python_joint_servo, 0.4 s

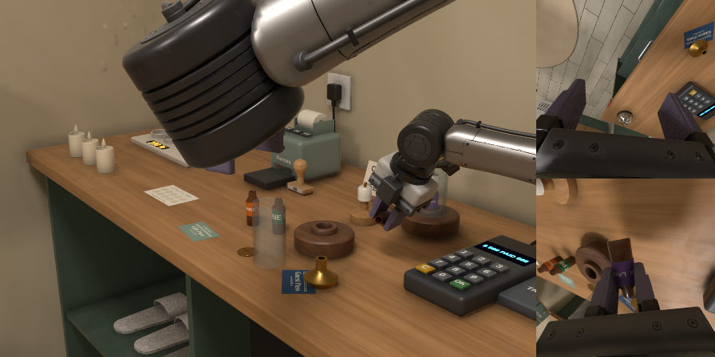R joints -2 -4 0 97 -14 -69 104, 461 -237 984, 43 -17 -89, -87 17 -46, 23. L joints 54 33 -68 104 62 -97 63, 487 137 1186, 0 0 -100, 0 -100 0, 94. Torso joints 658. Base. Camera 11 806 1420, 52 -79 -31, -84 -55 -1
right.servo_j([-0.031, -0.067, -0.007, 1.685, -0.251, -1.209, 1.814])
right.gripper.move(0.023)
left.servo_j([0.949, 0.577, -1.187, 1.808, 1.075, -1.696, 1.099])
left.gripper.move(0.094)
torso.move(0.658)
base.move(0.000, 0.000, 0.000)

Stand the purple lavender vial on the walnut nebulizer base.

right.servo_j([-0.033, -0.116, 0.079, 1.684, -0.159, -1.041, 1.917])
right.gripper.move(0.019)
